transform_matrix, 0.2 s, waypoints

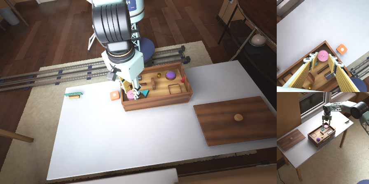R 1013 -67 840, -1 0 -100, -72 -69 1, 46. Camera 1353 -27 1363, -54 -2 -84, 13 99 -10
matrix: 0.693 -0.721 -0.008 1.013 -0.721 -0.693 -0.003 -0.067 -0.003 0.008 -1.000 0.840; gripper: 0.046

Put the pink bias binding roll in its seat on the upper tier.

matrix: 0.693 -0.721 -0.006 1.013 -0.721 -0.693 -0.003 -0.067 -0.002 0.007 -1.000 0.838; gripper: 0.043
